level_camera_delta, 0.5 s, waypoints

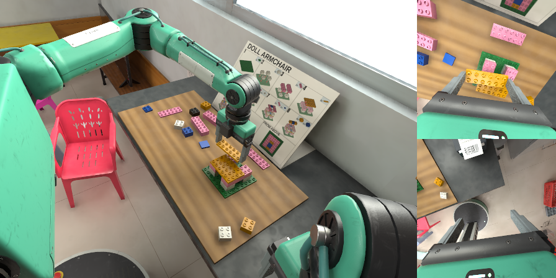R 138 375 71, 0 100 0, 39 0 -92, 110. L 111 543 535, 0 100 0, 66 1 -75, 95. Base. Camera 642, 5 69 72, 100 -8 0

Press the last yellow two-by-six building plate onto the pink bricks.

R500500500500500500500 L533514480500516499490 B500500500
